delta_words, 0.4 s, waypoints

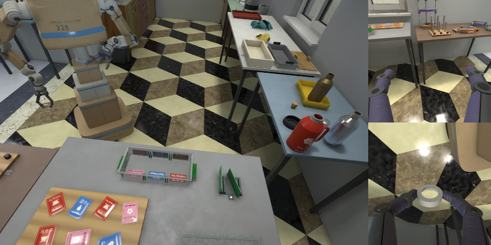R -1068 1050 1173, 5 97 -26, 98 0 18, 39, tips 0 -28 146, 0 28 146. L -543 639 1146, -28 30 -91, -96 -3 28, 126, tips 0 74 146, 0 -74 146. Base. Camera 1552, 4 71 71, 100 -6 0

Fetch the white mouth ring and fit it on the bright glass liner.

R right 1 up 23 close 15t500509497i500487497 L up 21 away 1t500500500i500500500 B500500500
